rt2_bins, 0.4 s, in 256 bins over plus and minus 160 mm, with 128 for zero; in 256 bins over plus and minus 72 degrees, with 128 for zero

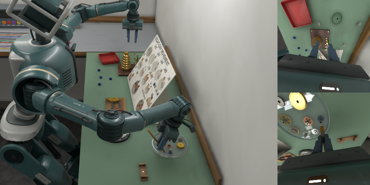R 511 -241 46, -30 0 -96, 5 -100 -1, 10. L 419 498 173, 0 -1 -100, 99 -12 1, 30. Base. Camera 329 -1206 935, 7 83 -55, 100 -5 5

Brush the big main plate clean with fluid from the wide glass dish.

0 129 128 125 128 128 128 255 128 128 128 128 128 128 186 128 128 128
